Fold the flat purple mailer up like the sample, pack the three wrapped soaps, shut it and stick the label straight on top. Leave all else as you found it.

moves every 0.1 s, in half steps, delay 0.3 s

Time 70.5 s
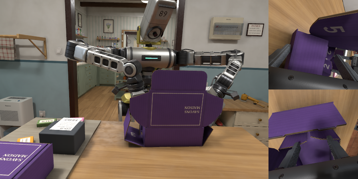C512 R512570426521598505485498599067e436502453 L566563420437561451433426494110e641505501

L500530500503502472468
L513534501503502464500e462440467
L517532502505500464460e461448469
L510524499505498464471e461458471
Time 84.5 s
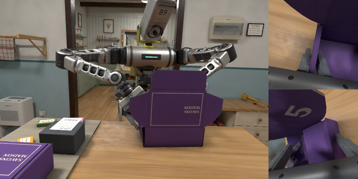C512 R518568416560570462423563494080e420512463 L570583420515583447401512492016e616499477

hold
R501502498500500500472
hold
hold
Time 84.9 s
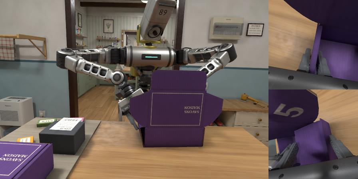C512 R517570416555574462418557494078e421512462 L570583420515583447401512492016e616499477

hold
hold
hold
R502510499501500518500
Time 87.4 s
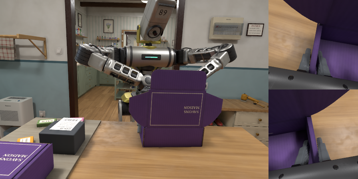C512 R512580415493583445401487492017e450506447 L569584419514584447401512493015e616499477

hold
hold
R499508498 L511520501500498492510
R499518498 L509520502500498492519
R499526498 L507514502
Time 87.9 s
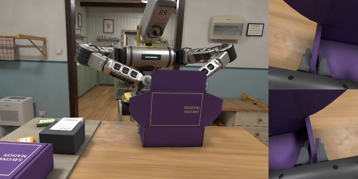C512 R512580415493583445401487492014e450506447 L569584419514584447401512492015e616499477

R499536498500502506510 L500504500499500496506
R500546500 L496498495498502507500
R499548498 L494488491496502518510
R499530498 L494466493501500520500
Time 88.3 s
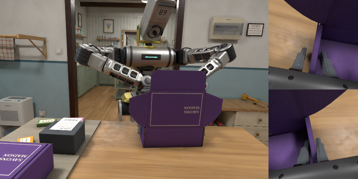C512 R512581415494583445401487492015e450507447 L570584420517584448401515492040e615499476

R499532498 L495446497509500518510
R499532498 L498426507524498512500
R499532498 L499412521535498507510
L497404526540500504500
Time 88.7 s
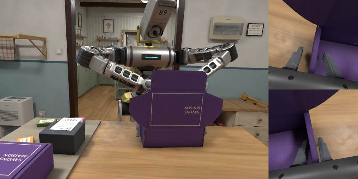C512 R512584415492584446401485492025e451508447 L569577419505586450400502493060e620496480

L497412526540502504500
L498446515528502503500
L499482504
hold
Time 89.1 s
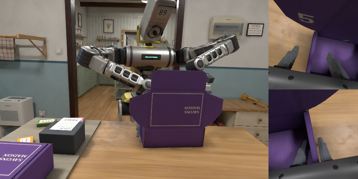C512 R512584415492584447401485491025e451508447 L568557425502597474400500492070e620485484

hold
hold
hold
L503504495
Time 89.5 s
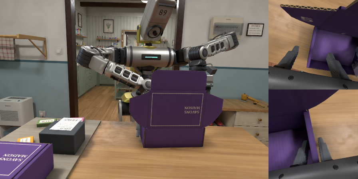C512 R512584415492585447401485491025e451508447 L568554426502598479400500493070e620484484

L504506493
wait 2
R501528496494502500515 L503498495500500500486
R502508493494502493500 L518472489
R505484488496502485511 L535442482500500500480
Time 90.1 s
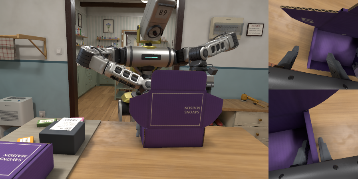C512 R512584415492585447401486491027e451508447 L569555425502598479400500493070e620485483

R505460488499502482500 L543426482498500501500
R505436496505502482500 L541422485496500499486e513470524
R501408502506500490500 L541422485e508470521
R493386504503500495515 L543426482498498501485e507476519
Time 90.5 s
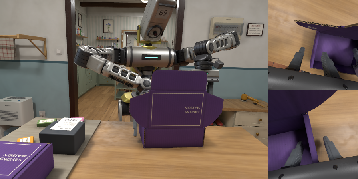C512 R513581413500585448400495492050e446507448 L575544422501598478400500493043e623482487

R462400519506500500500 L543426482498498501500
R427428536513498503519 L543426484498500499487
R397464549519498503500 L539426485498500499500
R382490555521498502519 L537430484498500499500
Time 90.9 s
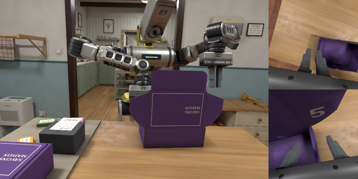C512 R508558416504588453400500492079e438496452 L585525418501597476400500492000e624476491

R379502558521498502500 L524456489
R378506560524498504507
R378516560524498504500
R378526560524498504500
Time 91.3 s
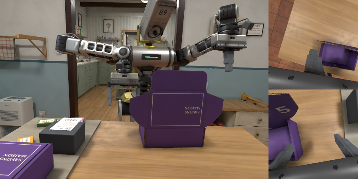C512 R483554428503594467400500490110e416496468 L591513416502597475400500493000e624473493

R379536560524498504500
R381542557524498504500
R381546557524498504500
R387550556521498502500
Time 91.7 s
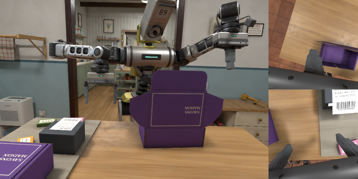C512 R461559439502598481401500488110e400504491 L591514416502597474400500492000e624473493

R405566547519498501500e489526575
R428578534515498502500e496522547
R460552519e498508523
R486518508e500500508
